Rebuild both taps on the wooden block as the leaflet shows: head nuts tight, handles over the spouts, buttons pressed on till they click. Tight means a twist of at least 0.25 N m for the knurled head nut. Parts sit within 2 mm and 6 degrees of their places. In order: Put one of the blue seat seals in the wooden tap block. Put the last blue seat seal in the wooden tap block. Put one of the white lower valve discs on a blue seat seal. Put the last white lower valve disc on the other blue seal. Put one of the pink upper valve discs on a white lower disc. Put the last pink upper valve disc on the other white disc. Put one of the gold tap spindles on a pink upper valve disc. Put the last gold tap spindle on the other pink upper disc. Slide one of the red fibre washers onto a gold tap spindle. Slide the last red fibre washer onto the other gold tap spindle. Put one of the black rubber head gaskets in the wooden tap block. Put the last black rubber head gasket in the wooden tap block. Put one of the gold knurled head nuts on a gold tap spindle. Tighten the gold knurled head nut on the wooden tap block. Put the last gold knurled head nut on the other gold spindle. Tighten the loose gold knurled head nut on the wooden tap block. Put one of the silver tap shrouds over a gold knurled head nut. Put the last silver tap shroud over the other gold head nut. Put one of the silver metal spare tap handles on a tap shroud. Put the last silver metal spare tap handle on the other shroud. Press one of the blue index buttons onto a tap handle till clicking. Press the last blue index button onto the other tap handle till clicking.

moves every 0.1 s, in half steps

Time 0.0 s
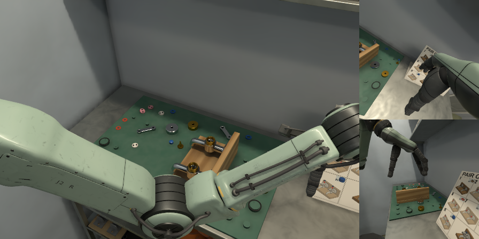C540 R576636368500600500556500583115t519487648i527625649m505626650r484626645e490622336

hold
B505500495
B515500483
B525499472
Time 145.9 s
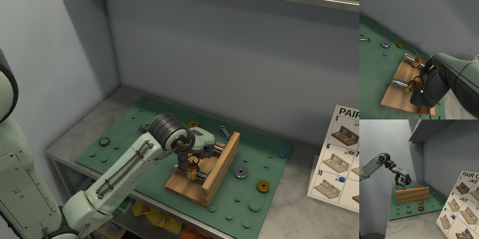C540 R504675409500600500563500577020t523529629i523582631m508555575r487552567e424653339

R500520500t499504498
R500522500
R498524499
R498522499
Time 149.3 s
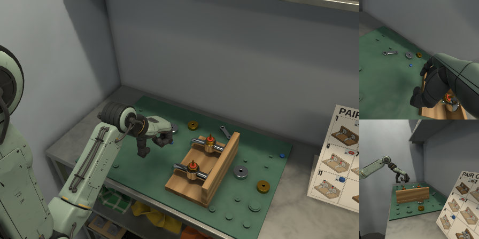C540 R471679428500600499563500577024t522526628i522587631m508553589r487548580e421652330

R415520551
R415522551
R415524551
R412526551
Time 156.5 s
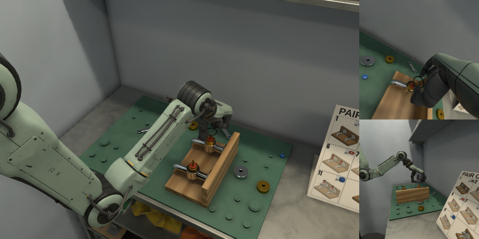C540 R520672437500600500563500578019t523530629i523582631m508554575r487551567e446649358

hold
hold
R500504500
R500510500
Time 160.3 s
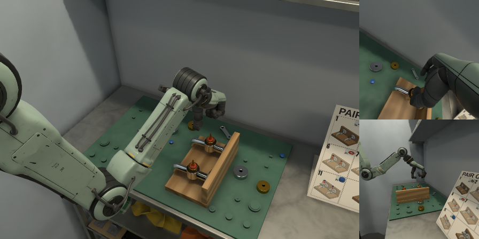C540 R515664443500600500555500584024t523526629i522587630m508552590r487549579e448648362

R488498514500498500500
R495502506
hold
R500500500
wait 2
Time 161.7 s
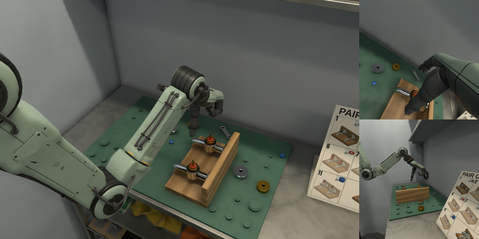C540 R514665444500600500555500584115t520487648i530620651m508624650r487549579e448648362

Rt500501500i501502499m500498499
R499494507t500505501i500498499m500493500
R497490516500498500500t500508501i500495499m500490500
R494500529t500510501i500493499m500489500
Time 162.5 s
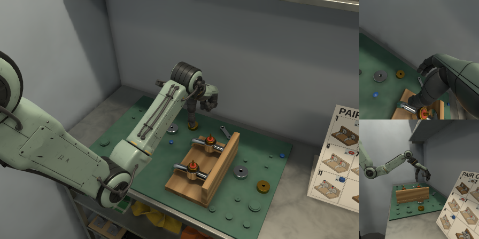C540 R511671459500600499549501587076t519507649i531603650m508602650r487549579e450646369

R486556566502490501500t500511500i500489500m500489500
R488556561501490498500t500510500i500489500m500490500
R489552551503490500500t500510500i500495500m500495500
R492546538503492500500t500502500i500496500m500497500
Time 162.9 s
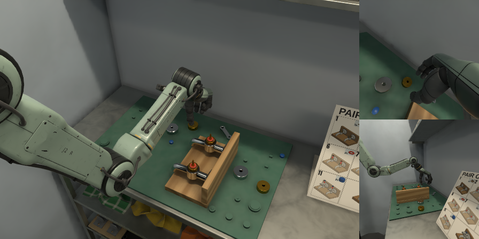C540 R508683472499600499542501591053t519520649i531592650m508592650r487549579e451643374

R494538529t500502500
R496528520503498500500
R498518512t500507499i500496499m500496499r500500498
R499510504t500502500i500499500m500499500r500500501
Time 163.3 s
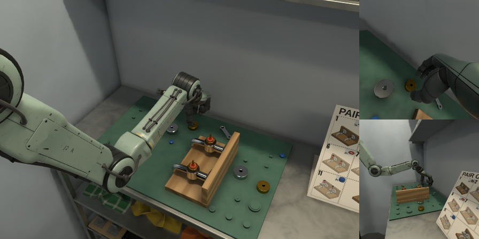C540 R507688476499600499540501591049t519522649i531589650m508590650r487549579e451642376

R499504502501500498500i500501500m500501500r500500501
hold
hold
R497508500
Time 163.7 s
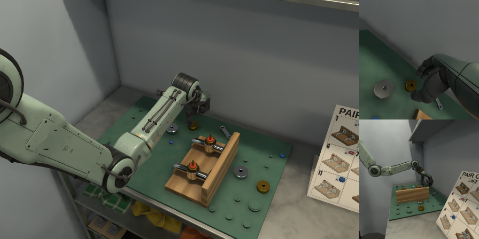C540 R507689476500600500540500591049t519522649i531590650m508591650r487549580e451643376

R496520502
R495528503
R495530503
R497526500
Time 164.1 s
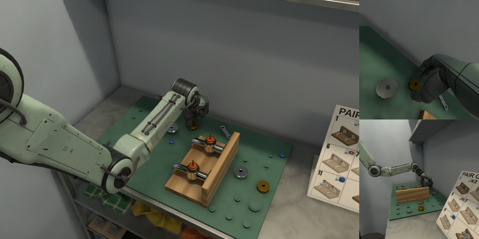C540 R506695477500600500540500591049t519522649i531590650m508591650r487549580e450643376

R498518499
R500512500
R500508500
hold
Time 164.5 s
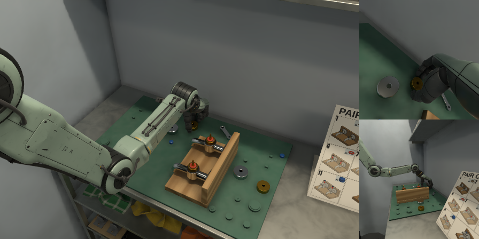C540 R506698477500600500540500591049t519522649i531590650m508591650r487549580e450643376

hold
Rt500502500i500498500m500499500
Rt500505500i500495500m500495500
Rt500505500
Rt500505500i500495500m500496500
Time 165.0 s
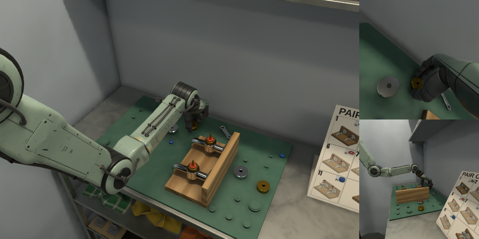C540 R506698477500600500540500591040t519527649i531585650m508586650r487549580e450643376

Rt500504500i500495500m500496500
Rt500504500i500495500m500496500
Rt500499500i500495500m500496500
Ri500501500m500499500
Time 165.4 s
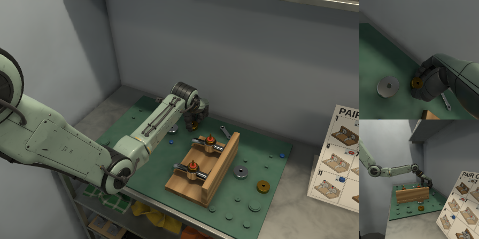C540 R506698477500600500541500591036t519527649i531581650m508582650r487549580e450643376

Rt501511498i499496499m500497499r500500499
Rt502522495i499492498m500493498r500500496
Rt503528492i498487496m500490496
Rt502525493m500489496r500500496
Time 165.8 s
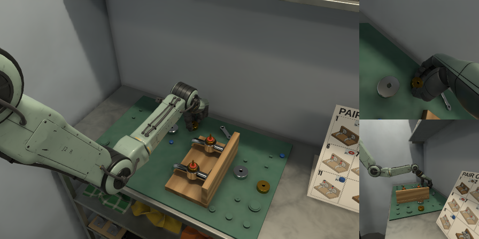C540 R506698476500600500540500591031t520531648i531581650m508582650r487549576e450643376

Rt502525493i498486497m500488496r500500497
R500494500r500500497
R500490500r500500497
R500486500m499488496r500501497
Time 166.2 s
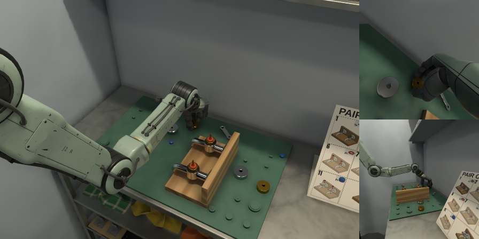C540 R506696476500600500540500591031t519531649i531580650m508582650r487549572e450643376

R500484500
R500488500i498487496r500501497
hold
R500498500
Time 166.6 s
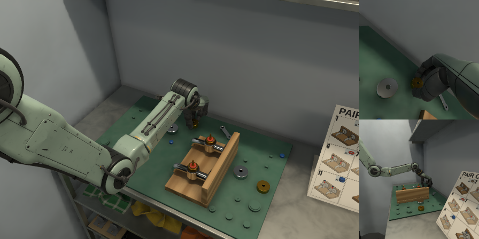C540 R506694476500600500541500591031t519531649i531580650m508582650r487550569e450643376

Rr500501498
R500498500
R500490500
R501480498
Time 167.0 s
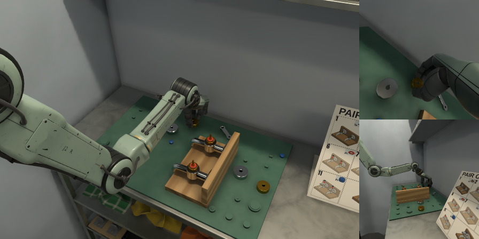C540 R506693476500600500540500591031t519531649i531580650m508582650r487551567e450643376

R501464496500494500500
R503448490500486500500
R507440480500478500500
R511438468500470500500
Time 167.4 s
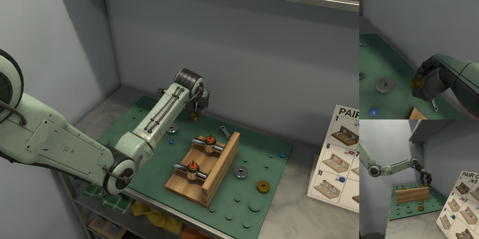C540 R507682473500600500528500596031t519531649i531580650m508582650r487551567e452643375

R516440459500466500500
R520446451499464502500
R520454446499464502500
R519460443499464502500
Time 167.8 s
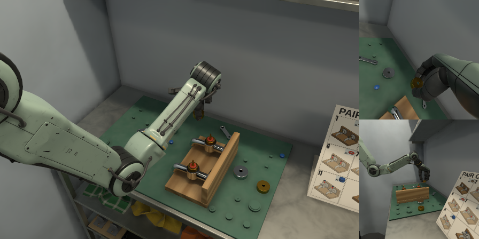C540 R511671462501600501502499600031t519531649i531580650m508582650r487551567e458642373

R522466440499464502500
R525470437499464502500
R524478434497466500500
R521484434497470500500
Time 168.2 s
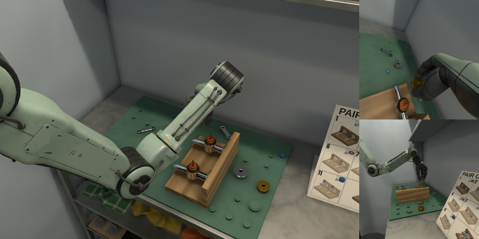C540 R516665448501600501475500597031t519531649i531580650m508582650r487551567e464640371

R520494439499474502500
R518502447499480502500
R514508462
R509510477
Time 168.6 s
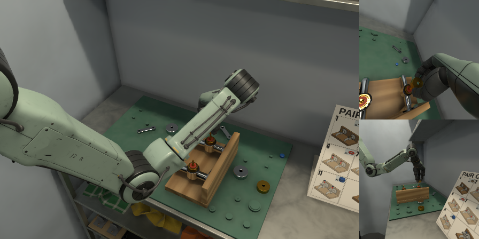C540 R519665438500600501464500593031t519531649i531580650m508582650r487551567e468639367

R503510490
R500508497
R500504500t504525493r500501500
hold
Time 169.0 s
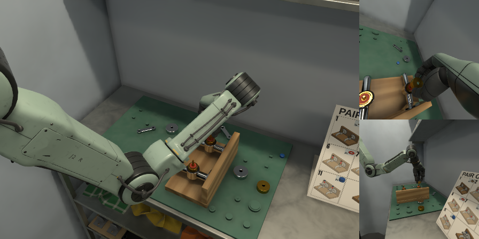C540 R520667437500600500465500594031t519531649i531580650m508582650r487551567e468640367

hold
hold
R500502500
R500508500
R498514499
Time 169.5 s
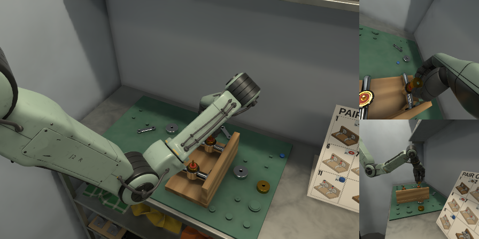C540 R520668437500600500465500594031t519530649i531580650m508581649r487552567e467640367

R498518499
R501520498
R500522500
R500518500
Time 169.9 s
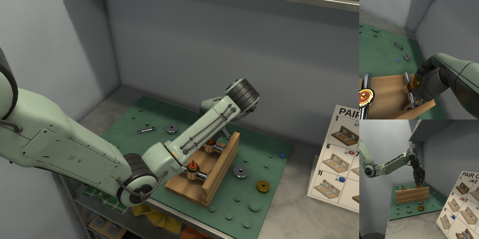C540 R520672437500600500465500594031t519530649i531580650m508581649r487552567e466641366

R500512500
R500508500
hold
R500502500
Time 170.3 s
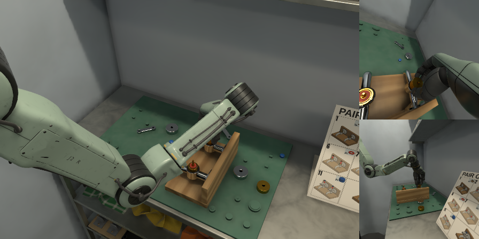C540 R520675437500600500465500594031t519530649i531580650m508581649r487552567e466641366

R500500500
hold
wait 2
R500500500499500502500
R500502500
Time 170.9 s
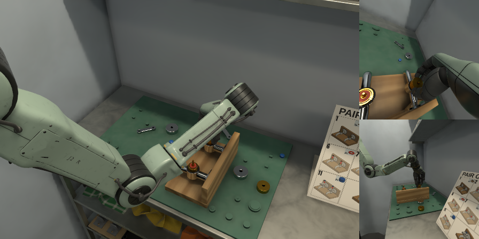C540 R520675437500600500465500594031t519530649i531580650m508581649r487552567e466641366

R500504500
R500506500
R500506500
hold
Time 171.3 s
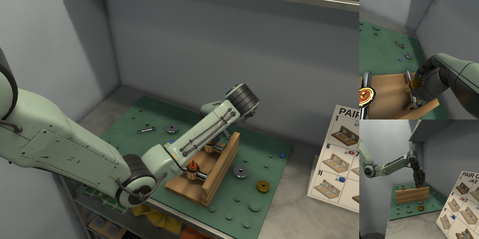C540 R520676437500600499465500594031t520530649i531580650m508581649r487552567e466641366

hold
R500502500500514500500t502520495i499490497m500492497
R500502500500532500500t501515497i499493498m500494498
R500502500500556500500t501512497i499494498m500495498
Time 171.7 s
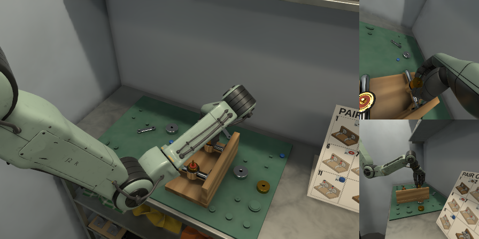C540 R520676437499600500476500597032t519530649i531580650m508581649r487552567e463642364

R500502500500574500500t501510498i499495499m500496499
R500502500501578498500t501509498i499496499m500496499
R500502500501574498500i499495499
R500502500501572498500
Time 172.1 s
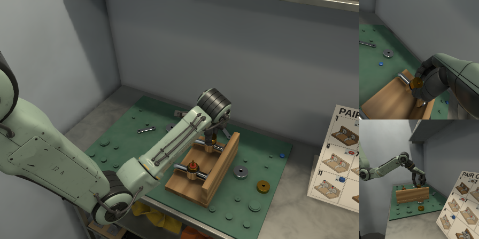C540 R520676437499600500531500595033t519530649i531581650m508582650r487552567e451648358

R500502500500570500500
R500502500498568499500
R500502500498568499500t502511498
R500502500498566499500
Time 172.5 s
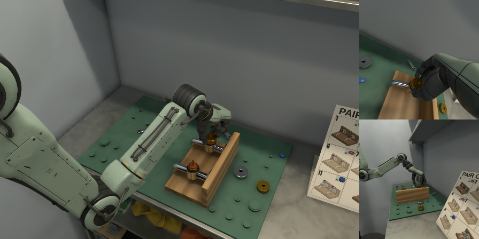C540 R520676437499600500571500571033t519530649i531581650m508582650r487552567e444650357

R500502500498566499500
R500502500500566500500
R500502500500568500500
R500502500498572499500
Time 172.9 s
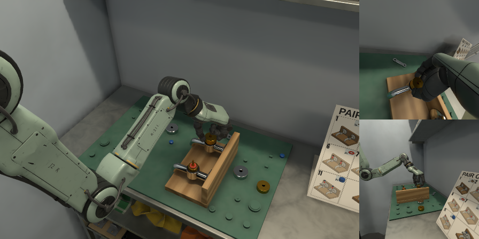C540 R520676437499600501598500520032t519530649i531581650m508582650r487552567e443649362

R500502500498574499500
R500502500499578502500
R500502500499582502500t501510499
R500502500497570500500t500505499i499497499m500498499
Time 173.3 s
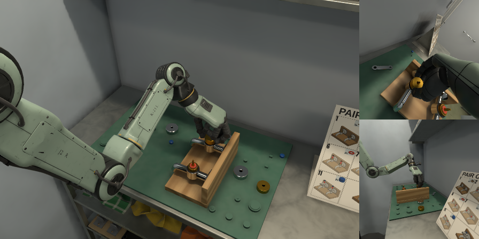C540 R520676437500600501592500460032t520530649i531581650m508582650r487552567e447644375

R500502500497550500500t500500499i499500500m500500501
R500502500499528502500t500499500i500501500m500501500
R498500499500510500500m500501500
Rt500499500i500501500m500501499
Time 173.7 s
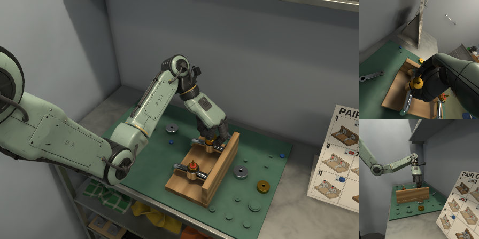C540 R520676437501600500579500438036t519528649i531582650m508583650r487552567e450641381

R500500500t500499500i500502500m500502500
Rt500498500i500503500m500502500
hold
R500500500500496500500i500502500m500501500r500498504
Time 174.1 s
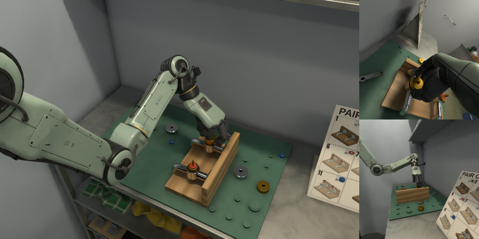C540 R520676437501600500579500439039t519526649i531585650m508585650r487552567e450641381

R500498500500484500500r500498506
R500500500500466500500r500499506
R500500500502442501500r500499507
R500500500502424501500r500499506
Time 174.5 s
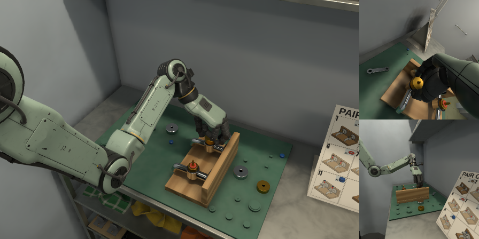C540 R520676437500600500592500462041t519526649i531586650m508586650r487550575e447644375

R500500500500420500500r500499505
R498500499501424498500m500501500
R500500500501426498500
R500500500503428500500
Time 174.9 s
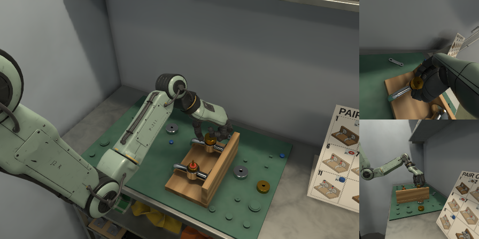C540 R519676437500600500599500513041t519526649i531586650m508586650r487549580e443649362

R501500498503430500500
R501500498502432501500
R501500498502434501500
R500500500503436500500
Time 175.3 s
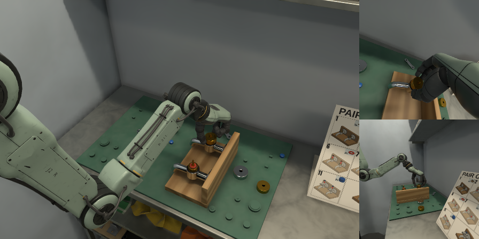C540 R520676437500600500574501567041t519526649i531586650m508587650r487549580e443650357

R500500500503434500500
R500500500500432500500
R503498500500430500500
R503500500500428503500
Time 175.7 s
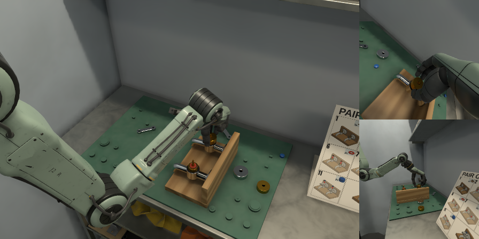C540 R519676437501600500531500595041t519526649i531586650m508587650r487549580e450648358

R500500500500424503500
R500500500500420503500
R503498500500416503500
R503498500499412502500
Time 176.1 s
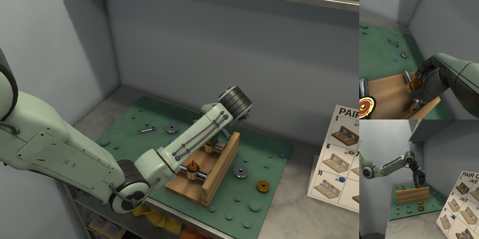C540 R519676437500600500478500598041t519526649i531586650m508587650r487549580e464642365

R500498500499412502500t500502500i500498500m500499500
R499498502500430503500t500506500i500495500m500495500
R500496500500456503500
R498496499499478502500t500500499i500496500m500496500
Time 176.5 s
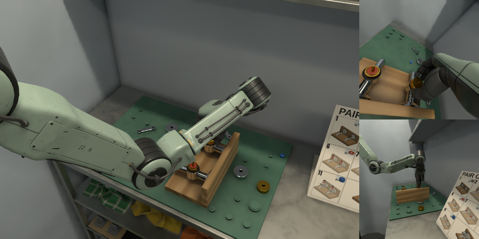C540 R520676437500600500429500570036t519528649i531583650m508583650r487549580e475633373

R499498502t500505499i499499500m500500499r500500499
R499500502500512500500t501511498i499497499m500498499r500500497
R500500500500530500500t501517496i499495498m500496498r500500496
R498500499500556500500t501517496i499494498m500495498
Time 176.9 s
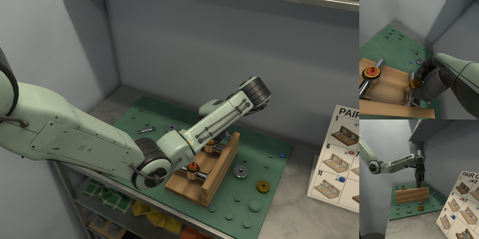C540 R520676437500600500432500573033t519530649i531581650m508582649r487549577e474635372

R499500502500580500500t502517496i499493498m500494498r500500497
R497498503500588500500r500500497
R496498502500586500500i499492499r500500497
R499500502501584498500r500501497
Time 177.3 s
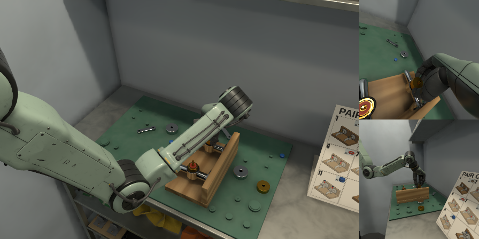C540 R520676437499600499488501599032t518530648i531581650m508581649r487549573e460644363

R499500502501580498500t504515497i499493499r500501497
R499498502501576498500t503514497i499494498m500495499r500501497
R499500502501574498500t503513497m500496499r500501497
R499500502500570500500t503512498i499495499
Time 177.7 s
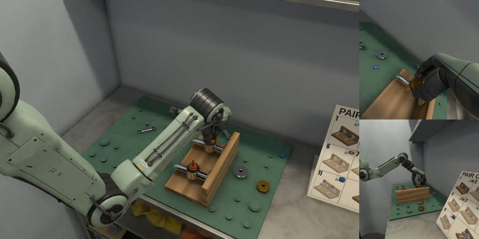C540 R520676437499600500545500589032t518530648i531581650m508581649r487550569e448649357

R499500502498568499500r500501498
R499500502498568499500
R499500502501570498500t503511498
R499500502501570498500t503510498m500496499
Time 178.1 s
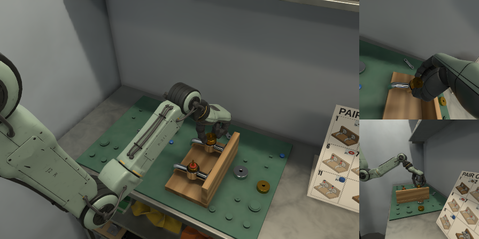C540 R520676437499600501584500554032t519530649i531581650m508581649r487551567e442650358

R499500502498570499500t503509498i499495499m500497499
R499500502497572500500
R499500502498572499500
R499500502498574499500
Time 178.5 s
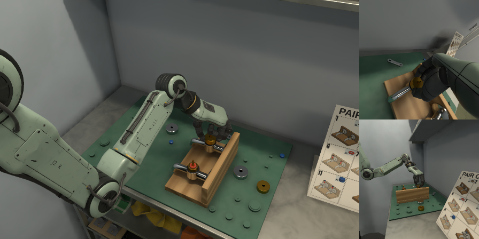C540 R520676437500600501600500503032t519530649i531581650m508582649r487551567e443648365

R499500502500580500500
R499500502499582502500t502508499i499495499
R499498502497568500500t501503500i500498500m500499500
R500498500497548500500t500499500i500499500m500501500
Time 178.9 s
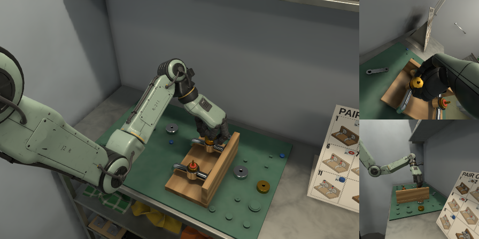C540 R519676437500600501588500453032t519530649i531582650m508582649r487551567e448643378

R500500500499526502500i500501500
R500500500500510500500t500499500m500501500
Ri500501500m500501500
Rt500498500i500502500m500502500
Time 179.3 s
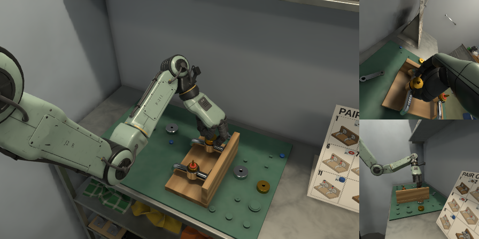C540 R520676437501600501579500439036t519528649i531584650m508584649r487551567e450641381

Rt500498500i500503500m500502500
R500500500499492502500m500501500
R500500500500478500500r500498505
R500500500500456500500r500497507
